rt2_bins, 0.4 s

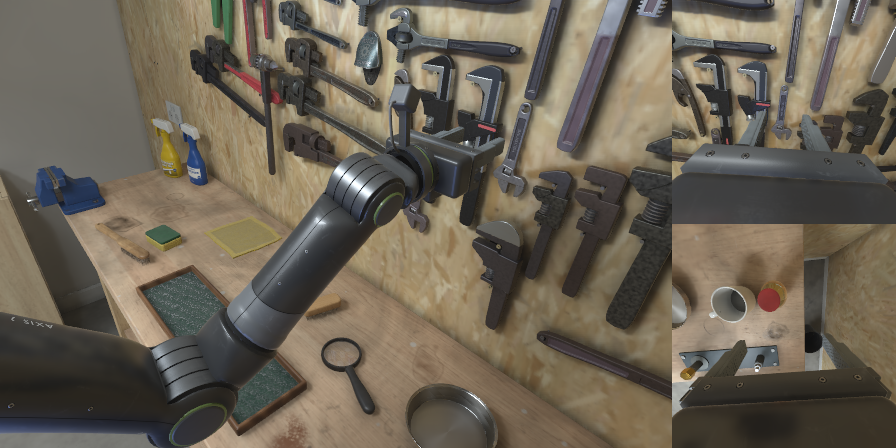R 641 -235 218, 0 0 -100, 0 -100 0, 110. L 766 185 487, 100 1 5, 1 -100 0, 50. Camera 271 -99 669, 57 65 -50, 76 -65 1

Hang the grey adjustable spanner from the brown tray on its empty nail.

1 128 128 128 128 128 128 0 128 128 128 128 128 128 138
